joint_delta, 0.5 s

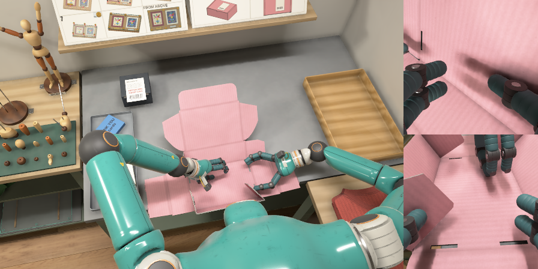R joints 31 60 -49 98 135 -47 -3, 368 -119 831, -1 93 -38, 100 0 -2, 89, tips 0 -53 146, 12 53 147, -12 53 147. L joints 102 41 -128 108 -14 -6 104, 406 6 811, 13 -61 -78, -16 76 -63, 40, tips 0 26 143, 12 -31 147, -12 -32 147. Torso joints 483. Base. Camera -94 170 1944, 51 -11 -85, -20 -98 1

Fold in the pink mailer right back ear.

R491572534437533487492501t500500500i500500500m500500500 L484500506492493499495540t500540501i500499500m500500500 T498 B500500500
